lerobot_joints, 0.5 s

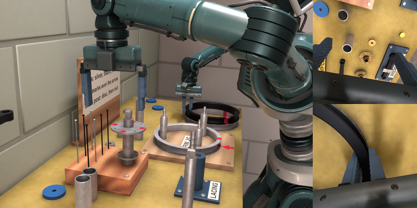R joints 105 66 -122 123 -95 71 -44, 366 -280 40, 0 0 -100, 99 17 0, 15. L joints 144 66 -132 92 -69 100 -69, 421 420 266, -3 -2 -100, -100 -2 3, 110. Torso joints 447. Base. Camera 176 1013 456, 24 -93 -29, -96 -26 4
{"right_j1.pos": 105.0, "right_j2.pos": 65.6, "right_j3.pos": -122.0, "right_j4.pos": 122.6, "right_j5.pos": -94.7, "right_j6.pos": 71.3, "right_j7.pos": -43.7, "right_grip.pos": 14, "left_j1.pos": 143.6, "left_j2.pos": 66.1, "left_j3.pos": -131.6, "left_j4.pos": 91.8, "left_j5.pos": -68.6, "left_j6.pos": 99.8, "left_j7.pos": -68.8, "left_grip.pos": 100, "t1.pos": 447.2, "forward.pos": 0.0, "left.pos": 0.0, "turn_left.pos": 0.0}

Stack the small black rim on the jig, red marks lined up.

{"right_j1.pos": 108.1, "right_j2.pos": 66.7, "right_j3.pos": -119.5, "right_j4.pos": 123.8, "right_j5.pos": -91.1, "right_j6.pos": 75.4, "right_j7.pos": -44.3, "right_grip.pos": 0, "left_j1.pos": 143.6, "left_j2.pos": 66.1, "left_j3.pos": -131.6, "left_j4.pos": 91.8, "left_j5.pos": -68.6, "left_j6.pos": 99.8, "left_j7.pos": -68.9, "left_grip.pos": 100, "t1.pos": 447.3, "forward.pos": -0.1, "left.pos": 0.0, "turn_left.pos": 0.0}
